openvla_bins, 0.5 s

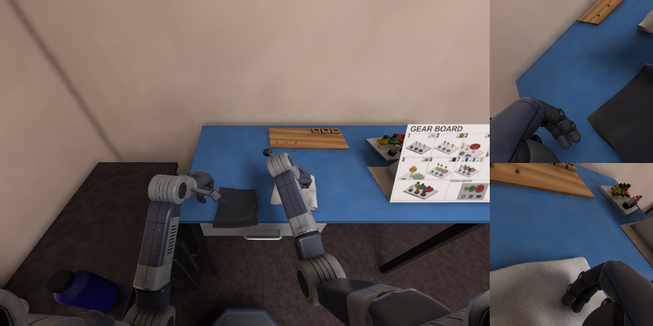R 201 96 770, 1 68 73, 85 -39 35, 30, tips 16 25 124, 23 70 126, 6 70 125, -10 40 66, -21 39 59. L -137 113 667, 1 65 76, -21 75 -63, 30, tips 15 -24 124, 23 -69 125, 6 -70 125, -10 -41 66, -21 -39 59. Base. Head 0 46. Camera 1478, 0 -70 -72

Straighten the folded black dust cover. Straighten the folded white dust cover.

126 130 126 127 90 88 87 128 128 128 128 128 128 128 128 128 128 128 128 128 128 128 128 128 128 128 128 128 81 128 128 128 128 128 128 128 128 128 128 128 128 128 128 128 128 128 128 128 128
